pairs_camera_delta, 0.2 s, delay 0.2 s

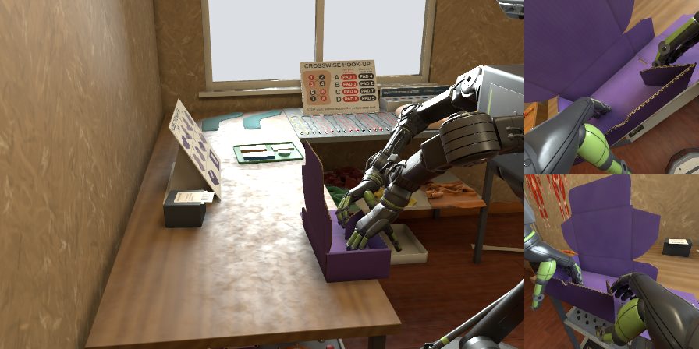R 279 138 1445, 3 91 -40, -96 -9 -26, 62, tips 15 9 124, 21 87 125, 4 85 125, -13 85 122, -27 87 109. L 290 201 1309, 22 91 35, 97 -22 -3, 96, tips 15 13 123, 21 -105 124, 4 -108 125, -13 -107 121, -28 -104 102. Base. Camera 1447, -2 -93 -36

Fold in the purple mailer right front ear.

R: position x=+3 y=+1 z=-7 rotation rx=+0.1 ry=+3.2 rz=-1.5 grip=-27 thumb thumb_x=+0 thumb_y=+18 thumb_z=+0 index index_x=+0 index_y=-1 index_z=+0 middle middle_x=+0 middle_y=-21 middle_z=+0 ring ring_x=+0 ring_y=-21 ring_z=+0 little little_x=+0 little_y=-21 little_z=+0 | L: position x=+4 y=+8 z=+2 rotation rx=+0.2 ry=+1.0 rz=-2.2 thumb thumb_x=-1 thumb_y=+0 thumb_z=+0 index index_x=+0 index_y=+1 index_z=+1 middle middle_x=+1 middle_y=-3 middle_z=+1 ring ring_x=-1 ring_y=+0 ring_z=+0 little little_x=+1 little_y=+1 little_z=+0 | base forward=+0 left=+0 turn_left=+0.0
